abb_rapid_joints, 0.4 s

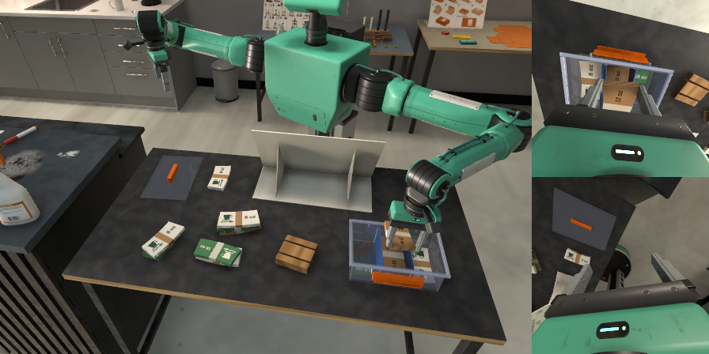R joints 106 78 -76 118 -73 114 -112, 423 -416 324, 0 -1 -100, -39 -92 1, 110. L joints 96 94 -93 112 89 -87 -133, 441 558 150, 10 0 -100, 49 -87 5, 63. Torso joints 666. Base. Camera 1127 691 893, -58 -51 -64, -64 77 -2
T_ROB_R: MoveAbsJ [105.5,77.9,-75.8,118.4,-72.6,114.2,-112.5], vmax, fine, tool0;
T_ROB_R: g_MoveTo 110.0;
T_ROB_L: MoveAbsJ [95.6,94.5,-93.4,112.1,88.7,-86.7,-132.9], vmax, fine, tool0;
T_ROB_L: g_MoveTo 62.7;
Set_torso [666.2];
Set_base [0.0,0.0,0.0];

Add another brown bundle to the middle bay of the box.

T_ROB_L: MoveAbsJ [91.8,94.3,-95.9,111.8,86.6,-80.7,-133.3], vmax, fine, tool0;
T_ROB_L: g_MoveTo 56.7;
Set_base [0.1,-0.1,0.0];
